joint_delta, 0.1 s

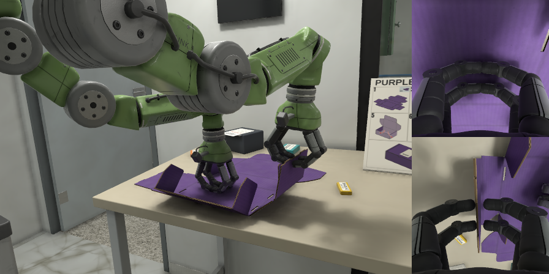R joints 4 -15 67 50 53 -129 -47, 496 -195 110, 0 12 -99, -2 99 12, 10, tips 18 -14 127, 18 12 128, -18 12 128, -18 -13 127. L joints -21 9 25 57 35 -110 -34, 507 30 -2, 2 0 -100, 1 100 0, 0, tips 19 6 128, 18 -4 128, -18 -4 128, -18 6 128. Torso joints 778. Base. Camera -179 -495 352, 76 61 -22, 62 -78 -6

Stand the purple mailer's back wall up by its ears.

R540537531453572457502517t500493502i500509502m500509502r500492502 L502509481484490523486500t500485490i500523484m500524482r500476483 T499 B500500500
